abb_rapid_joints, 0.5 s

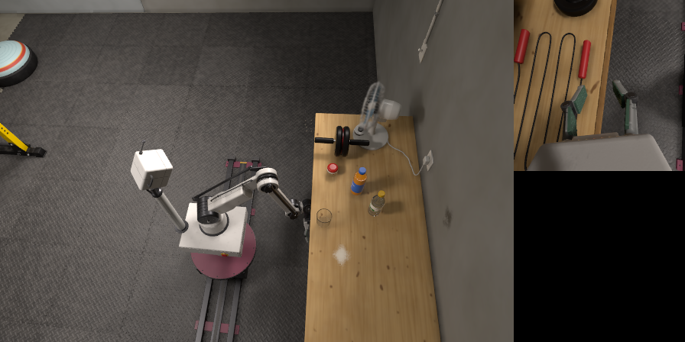R joints 77 55 162 -35 88 89, 29 -620 125, -55 -17 -82, -27 96 -1, 52. Torso joints 20. Base. Camera -775 -568 2349, 50 14 -86, 13 -99 -9
MoveAbsJ [76.6,55.2,162.0,-35.3,88.0,88.6], vmax, fine, tool0;
g_MoveTo 52.3;
Set_torso [20.3];
Set_base [0.0,0.0,0.0];

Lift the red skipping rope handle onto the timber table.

MoveAbsJ [85.6,62.0,155.1,-32.0,92.3,93.3], vmax, fine, tool0;
